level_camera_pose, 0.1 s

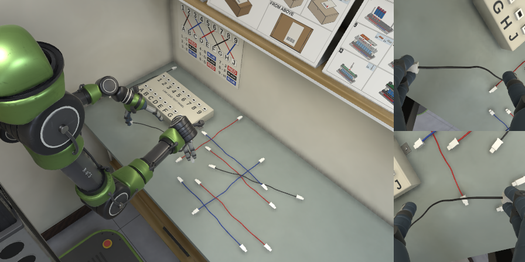R -45 1091 880, 11 97 22, 32 18 -93, 121, tips 0 -70 146, 12 68 147, -12 68 147. L -219 1090 1000, 21 97 12, 98 -20 -8, 122, tips 0 70 145, 12 -69 147, -12 -69 147. Base. Camera 1218, 0 76 65, 100 0 0
R489773470511597522532518407121t500500500i500500500m500500500 L445773500521597512598480492122t500500500i500500500m500500500 B500500500

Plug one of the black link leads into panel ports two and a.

R498769469515595528502528404121i500499500m500501500 L454769503528595515595470509122i500502500m500498499
